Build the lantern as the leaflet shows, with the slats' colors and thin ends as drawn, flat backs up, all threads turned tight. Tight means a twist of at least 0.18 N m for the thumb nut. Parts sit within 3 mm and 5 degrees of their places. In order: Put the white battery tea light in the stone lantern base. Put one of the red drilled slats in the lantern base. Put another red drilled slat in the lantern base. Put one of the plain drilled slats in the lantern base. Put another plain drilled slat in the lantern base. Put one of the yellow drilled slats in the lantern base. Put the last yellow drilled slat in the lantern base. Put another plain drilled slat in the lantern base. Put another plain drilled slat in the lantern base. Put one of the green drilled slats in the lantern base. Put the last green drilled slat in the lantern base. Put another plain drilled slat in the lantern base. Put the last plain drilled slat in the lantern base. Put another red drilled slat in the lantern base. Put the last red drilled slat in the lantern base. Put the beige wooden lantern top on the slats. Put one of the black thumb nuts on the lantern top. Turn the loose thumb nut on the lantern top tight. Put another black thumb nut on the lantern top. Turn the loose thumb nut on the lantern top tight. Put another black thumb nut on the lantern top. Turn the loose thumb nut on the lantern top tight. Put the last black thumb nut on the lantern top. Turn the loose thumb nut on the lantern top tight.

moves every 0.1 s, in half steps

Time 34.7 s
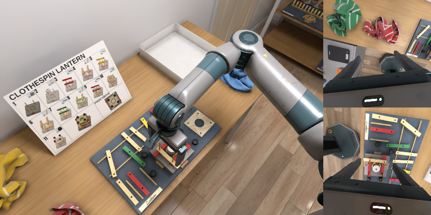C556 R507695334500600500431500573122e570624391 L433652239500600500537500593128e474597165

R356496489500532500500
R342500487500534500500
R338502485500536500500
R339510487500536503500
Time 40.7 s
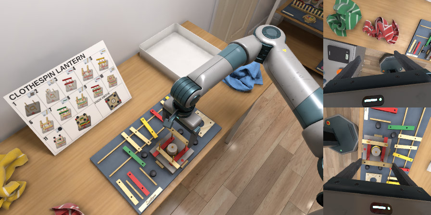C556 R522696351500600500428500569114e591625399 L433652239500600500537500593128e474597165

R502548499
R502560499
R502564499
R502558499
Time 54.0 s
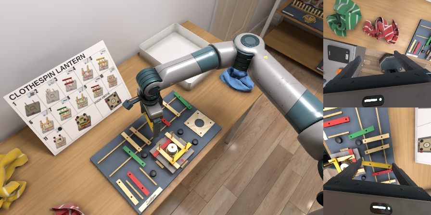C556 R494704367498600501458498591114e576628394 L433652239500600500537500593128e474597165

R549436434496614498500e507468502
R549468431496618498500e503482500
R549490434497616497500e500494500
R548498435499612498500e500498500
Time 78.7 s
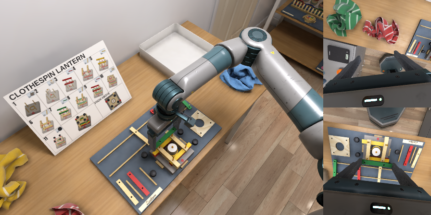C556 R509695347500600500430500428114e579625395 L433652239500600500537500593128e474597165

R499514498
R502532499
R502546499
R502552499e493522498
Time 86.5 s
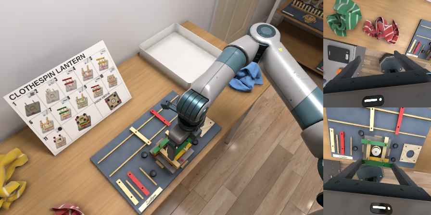C556 R525694338500600501569499572114e585622397 L433652239500600500537500593128e474597165

R502506499
R502504499
hold
hold
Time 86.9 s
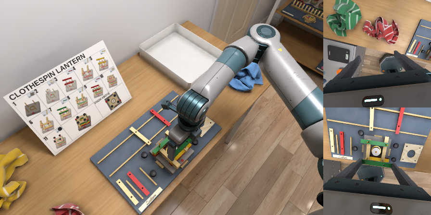C556 R525695338500600500570500572114e585623398 L433652239500600500537500593128e474597165

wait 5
R503498500
hold
hold
hold
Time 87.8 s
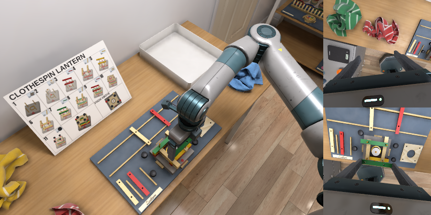C556 R525695338500600500570500572114e586623398 L433652239500600500537500593128e474597165

R502500499
R502504499
R503508497
R503514497
R503530497
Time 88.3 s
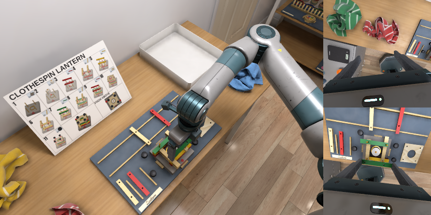C556 R525696338500600500570500572114e586623398 L433652239500600500537500593128e474597165

R502546499
R502552499
R502546499
R502532499
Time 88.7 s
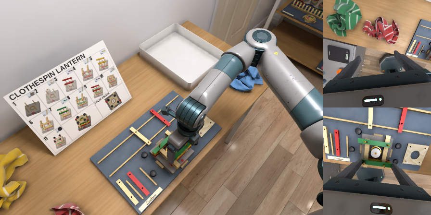C556 R525703338500600500570500572114e585628398 L433652239500600500537500593128e474597165

hold
hold
R502500499
hold
hold
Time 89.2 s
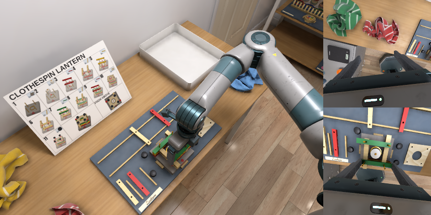C556 R525707338500600500570500572114e585629398 L433652239500600500537500593128e474597165

hold
R502498499502500499510
R502498499502500499508
R502494499
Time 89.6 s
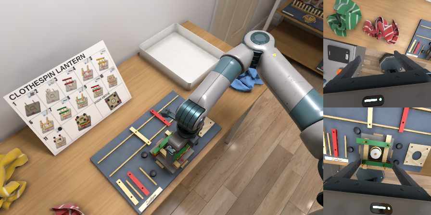C556 R525707338500600500570500572122e585629398 L433652239500600500537500593128e474597165

R502478499
R502458499
R502438499
R496432495500496500500e496460498
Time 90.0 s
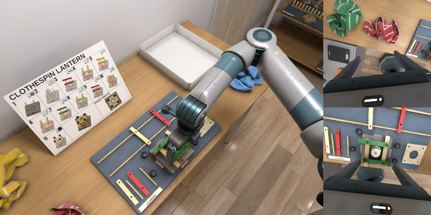C556 R525700338500600500570500572122e585627398 L433652239500600500537500593128e474597165

R476446481500478500500
R450470461500454500500
R414490439500424500500
R386498420500402500503
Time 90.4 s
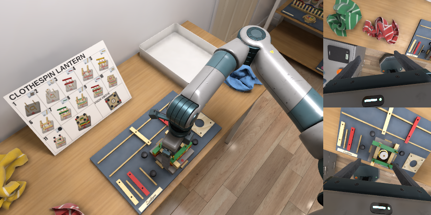C556 R518695333500600500552500585122e577622394 L433652239500600500537500593128e474597165

R370500410500388500500
R365500404498382501500e360502411
R365504404500380503500
R367512404500382503500
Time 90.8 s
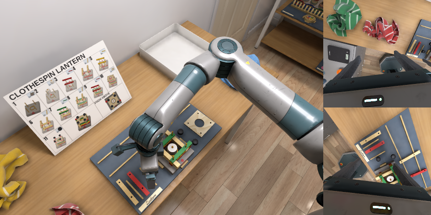C556 R493695316501600500479500598125e553622380 L433652239500600500537500593128e474597165

R376544412500392503500
R392574425500406503500
R427600449500436503500
R459602472498462504500
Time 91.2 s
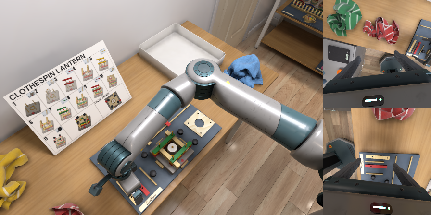C556 R476707304501600500434500575125e536629364 L433652239500600500537500593128e474597165

R487580490
R498550501
R501522502500500503500
R501508502
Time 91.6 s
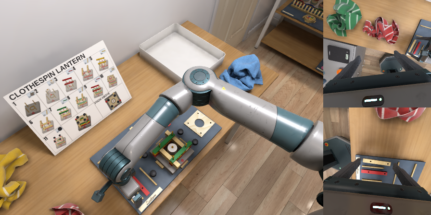C556 R474716303500600500431500572125e535636362 L433652239500600500537500593128e474597165

hold
hold
hold
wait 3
R504500502
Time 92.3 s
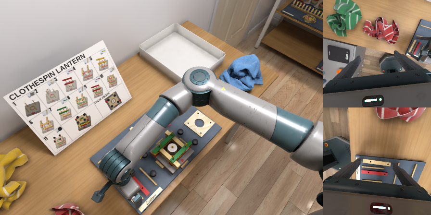C556 R474717303500600500431500573125e535636362 L433652239500600500537500593128e474597165

hold
hold
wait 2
R504506502
R504514502
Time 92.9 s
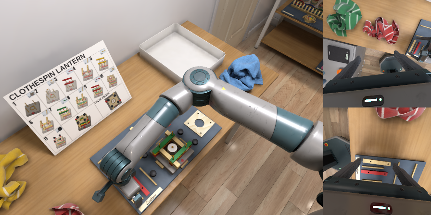C556 R475717304500600500431500573125e535636363 L433652239500600500537500593128e474597165

R506522501
R503522500
R503516500
R503508500500500500460
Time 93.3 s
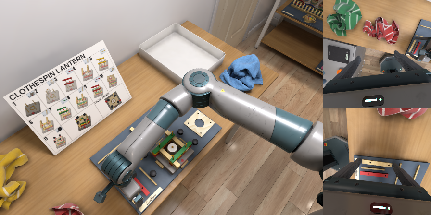C556 R475721304500600500431500573125e535639362 L433652239500600500537500593128e474597165

R503504500500500500460
R503500500500500500460
R503500500500500500490
R503496500500500500490
R504482502500500500490
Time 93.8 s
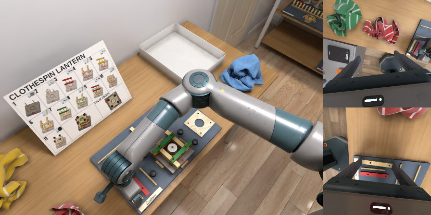C556 R475721304500600500431500573114e535639362 L433652239500600500537500593128e474597165

R509458505
R528412521e517442527
R551372541e539422551
R584360568500498500500
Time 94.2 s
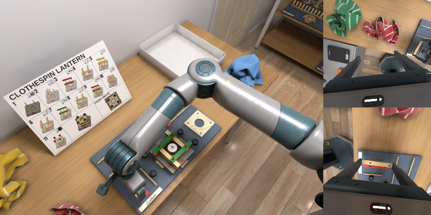C556 R480707308499600500431499572114e538631367 L433652239500600500537500593128e474598165

R612372589499496498500
R631418602500496497500
R633458606500496497500
R625486599
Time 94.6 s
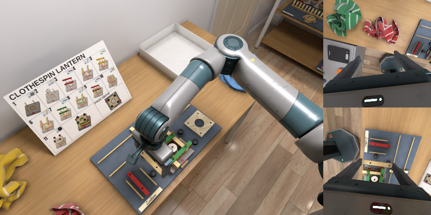C556 R500693324499600500429499571114e557622383 L433652239500600500537500593128e474597165

R609498586500496497500
R577502559e580504543
R545506533e545504523
R520508512e518498509
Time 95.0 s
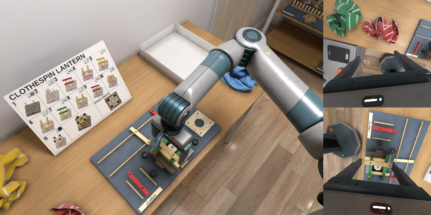C556 R512694334499600500428500570114e573623393 L433652239500600500537500593128e474597165

R508508504e505502503
R503506500
R502504499
hold
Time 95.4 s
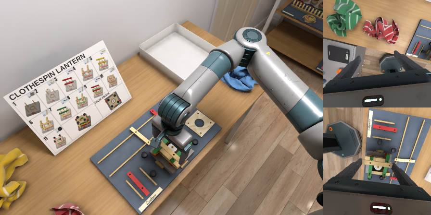C556 R513695334500600500428500570114e574623393 L433652239500600500537500593128e474597165

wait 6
R500498497
hold
hold
hold
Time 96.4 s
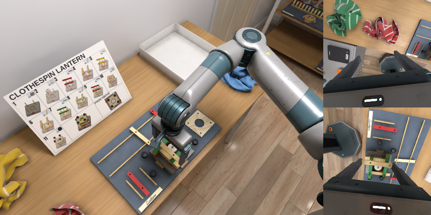C556 R512695334500600500428500570114e574623393 L433652239500600500537500593128e474597165

hold
R503500500
R503502500
R503508500
R504514499
R504526499
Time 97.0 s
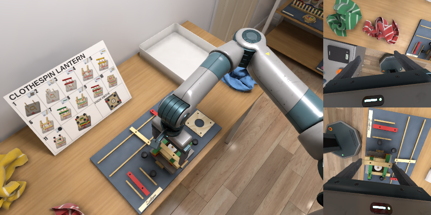C556 R513696334500600500428500570114e574624393 L433652239500600500537500593128e474597165

R502538499
R502542499
R502538499
R502526499
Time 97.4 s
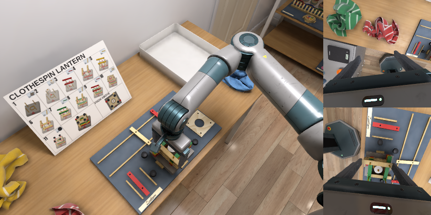C556 R513703334500600500428500570114e573628393 L433652239500600500537500593128e474597165

hold
R502504499
hold
hold
R502500499500500500510
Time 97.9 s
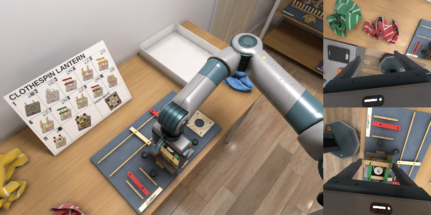C556 R513705334500600500428500570114e573629393 L433652239500600500537500593128e474597165

R502500499500500500508
hold
hold
R503486500
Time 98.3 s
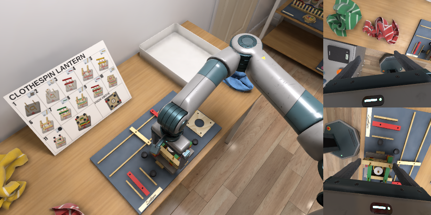C556 R513705334500600500428500570122e573629393 L433652239500600500537500593128e474597165

R503466500
R498436504
R488410510501498502500
R464412532e492454494
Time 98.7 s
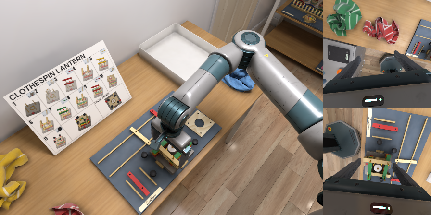C556 R512697335500600500428500570122e574625393 L433652239500600500537500593128e474597165

R433440560500496500500e484468490
R405478586500494500503
R388510603500492500500
R388540603
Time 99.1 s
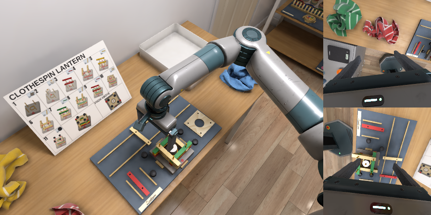C556 R501690345500600500426500568125e571622392 L433652239500600500537500593128e474597165

R403576590501494502500
R432604566
R462616539
R484600515
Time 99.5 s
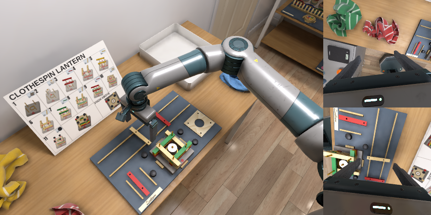C556 R485705360501600499424501565125e565630388 L433652239500600500537500593128e474597165

R497570503
R502538499
R502516499
hold
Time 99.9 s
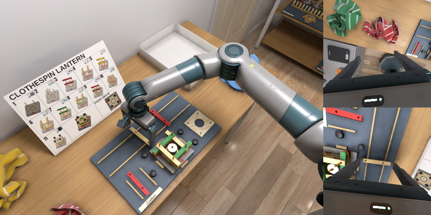C556 R484714360500600500424500565125e564634388 L433652239500600500537500593128e474597165

hold
R502500499
hold
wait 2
R503506497e495498497
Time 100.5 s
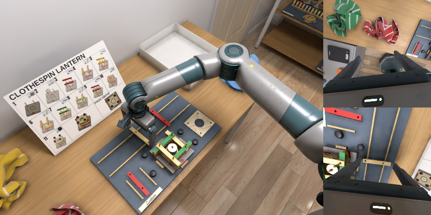C556 R484715360500600500424500565125e564635388 L433652239500600500537500593128e474597165

R504516499
R504522499
R502522499
R502516499
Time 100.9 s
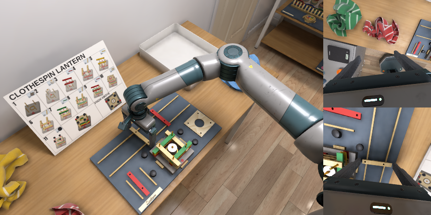C556 R484718360500600500424500565125e564635388 L433652239500600500537500593128e474597165

R502510499500500500460
R502502499501500502460
R502500499501500502460
R502498499500500500490
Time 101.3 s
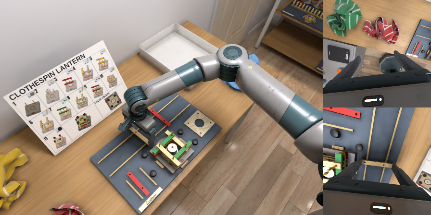C556 R484719360499600500424499565114e564636388 L433652239500600500537500593128e474597165

R502496499500500500490
R502484499500500500490
R503462497
R510418497
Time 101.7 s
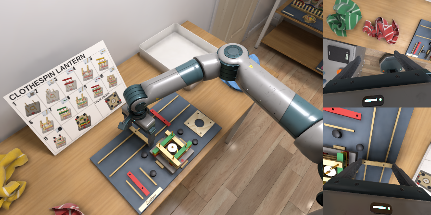C556 R484716360499600500424499565114e564635388 L433652239500600500537500593128e474597165

R523380494
R558368486500502500500
R598384474499504498500
R634424465499506498500e587464540
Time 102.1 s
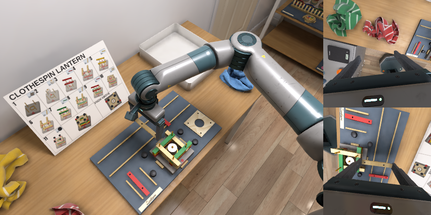C556 R494696358498600501425498566114e571626392 L433652239500600500537500593128e474597165

R649460461499508498500e594482539
R646488460499508496500e586492533
R629498464
R591504475499504496500
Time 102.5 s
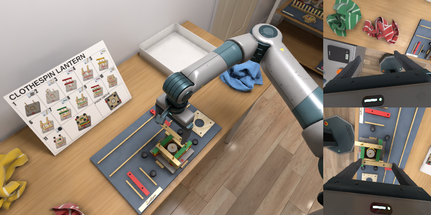C556 R517693352499600501428499569114e587623398 L433652239500600500537500593128e474597165

R553508485
R522510492
R507510496
R503506497
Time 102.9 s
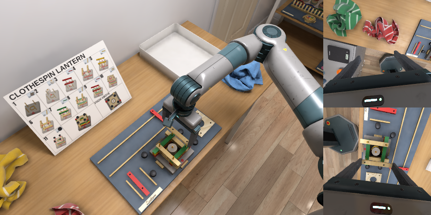C556 R521695351500600500428500570114e591624399 L433652239500600500537500593128e474597165

hold
R503500497
hold
hold
hold
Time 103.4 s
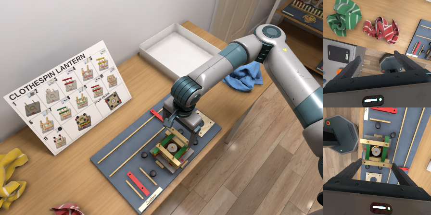C556 R522695350500600500428500570114e591624399 L433652239500600500537500593128e474597165

R500500500
R500502500
R502508499
R502514499
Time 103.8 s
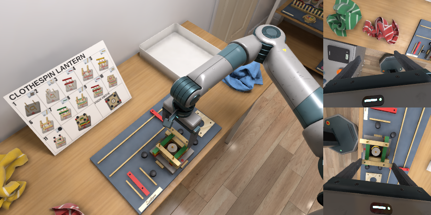C556 R521696351500600500428500570114e591625399 L433652239500600500537500593128e474597165

R502526499
R502536499
R503542497
R502538496
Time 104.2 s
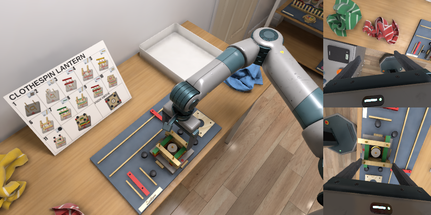C556 R521702351500600500428500570114e591627399 L433652239500600500537500593128e474597165

R502526499
R502514499
hold
hold
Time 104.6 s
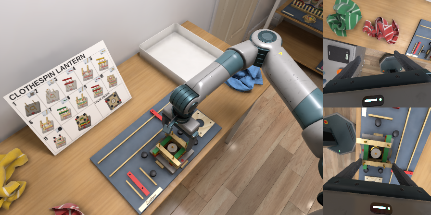C556 R521705351500600500428500570114e591629399 L433652239500600500537500593128e474597165

R502500499500502500510
R502500499500502500508
R502494499
R502476499
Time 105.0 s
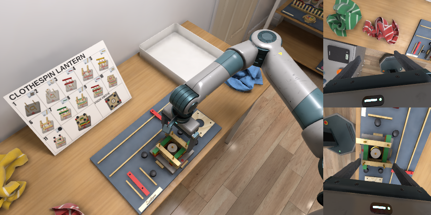C556 R521705351500600500429500570122e591629399 L433652239500600500537500593128e474597165

R502458499
R498444501e500470500
R495442509500498500500
R480458539501498502500
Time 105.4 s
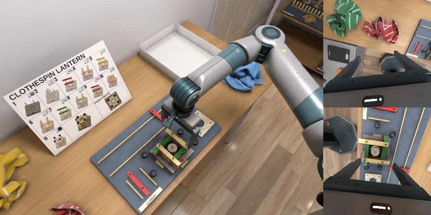C556 R521696352500600500429500570122e591625399 L433652239500600500537500593128e474597165

R464476573
R446494611501498502500
R437508632501496502503
R437536632503496503500
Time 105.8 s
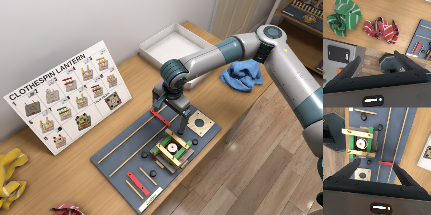C556 R512696370499600500427499569125e592625400 L433652239500600500537500593128e474597165

R446564617
R464590582505498503500e478532495
R478596546
R491578518504498502500
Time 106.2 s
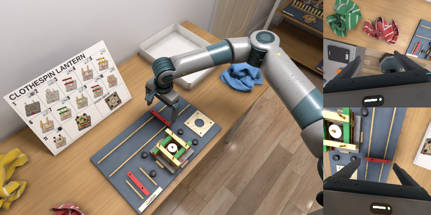C556 R505710383498600501427498568125e590630399 L433652239500600500537500593128e474597165

R498548504
R502522499
hold
hold
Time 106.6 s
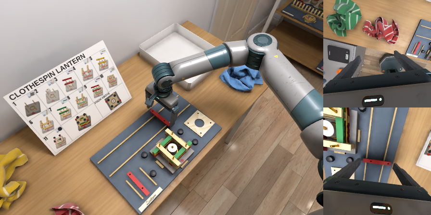C556 R505714384498600502426497568125e589632399 L433652239500600500537500593128e474597165

R500500497
hold
hold
hold
R502506499
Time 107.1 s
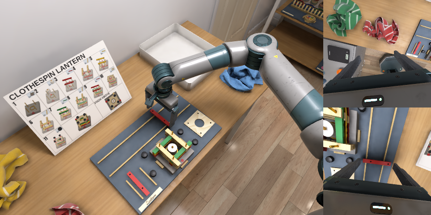C556 R505715384498600502426497568125e589633399 L433652239500600500537500593128e474597165

R502514499
R502522499
R502520499
R502514499
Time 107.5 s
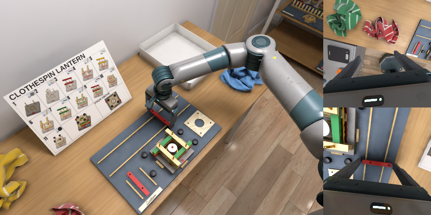C556 R505718384498600502426497568125e589634399 L433652239500600500537500593128e474597165

R502508499500500500460
R500504497500500500460
R500500497500500500460
R500500497500500500490
R502500499498500501490
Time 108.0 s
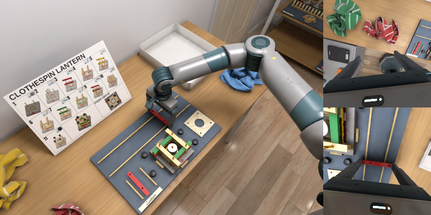C556 R505719384498600502426497568114e589635399 L433652239500600500537500593128e474597165

R502490499498500501490
R503474495500498500500
R509430480500484500500
R518390459502464499500
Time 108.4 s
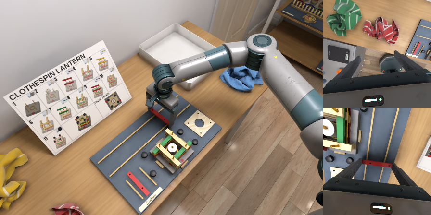C556 R505713382498600501423497564114e589633399 L433652240500600500537500593128e474597165

R533366427502432499500
R546372398500404497500e506446501
R556410376499384496500e499460498
R560450368501374494500e489474496
